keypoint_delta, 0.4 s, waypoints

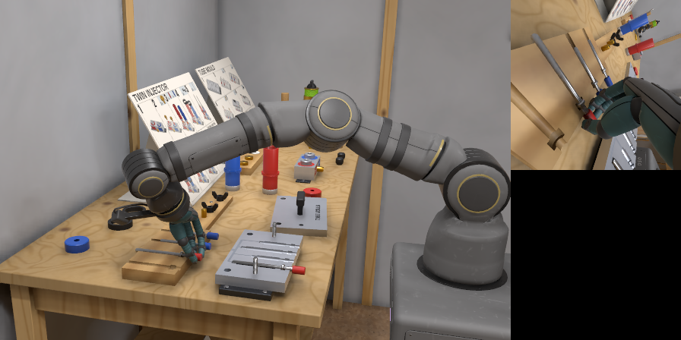R -103 450 933, 28 96 -8, 24 1 97, 8, tips 13 29 104, 20 49 105, 6 50 105. Base. Camera 476, 0 29 96, 100 -2 0

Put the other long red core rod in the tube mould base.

R514480499503500509499500493t501514495i499492497m499494497 B500500500
